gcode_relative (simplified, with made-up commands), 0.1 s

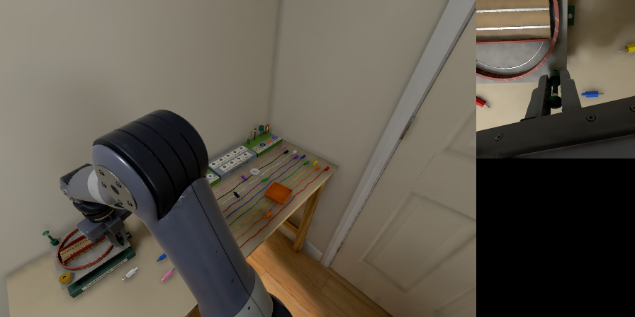R 479 130 873, 1 1 -100, 30 -95 0, 15. Base. Camera 5 97 1428, 59 -52 -62, -66 -75 0

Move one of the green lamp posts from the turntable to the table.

G91 G1 X0.1 Y0.0 Z5.0 A0.0 B0.0 C0.0 S0.0
